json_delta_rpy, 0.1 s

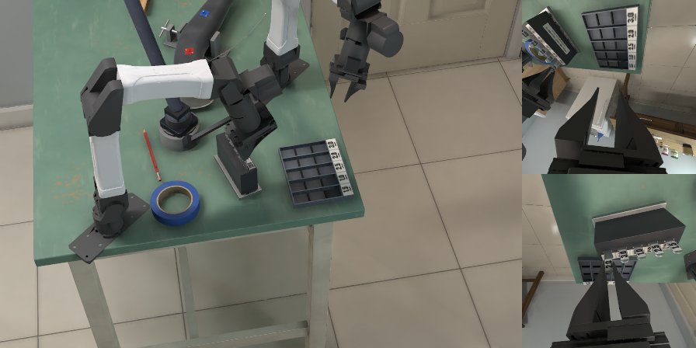R 232 -30 928, 12 27 -96, -91 41 0, 12. L 335 181 1011, 5 -49 -87, 86 46 -21, 30. Camera 1092 -954 2385, -42 48 -77, 77 64 -2

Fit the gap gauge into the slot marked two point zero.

{"right": {"position": {"x": 0.1, "y": 0.0, "z": -6.3}, "grip": 0.02}}
